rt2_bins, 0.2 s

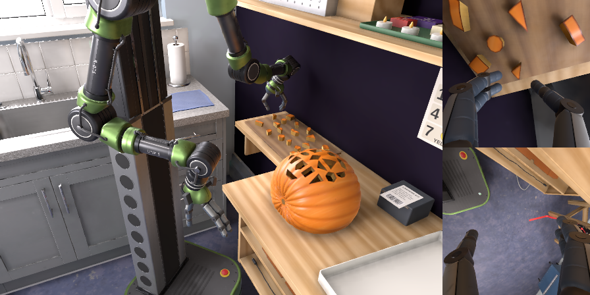R 258 -202 67, 30 -6 -95, 94 -14 31, 126, tips 0 -75 146, 12 74 147, -12 74 147. L 169 693 73, 2 13 -99, -92 -39 -7, 48, tips 0 33 145, 12 -32 147, -12 -32 147. Base. Camera 626 -830 778, -39 76 -52, 90 45 -1

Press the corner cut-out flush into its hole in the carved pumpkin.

0 128 128 128 128 128 128 0 128 128 128 128 128 128 128 128 128 128 129 127 128 128 128 158 128 128 128 128 128 128 128 128 128 128 128 128
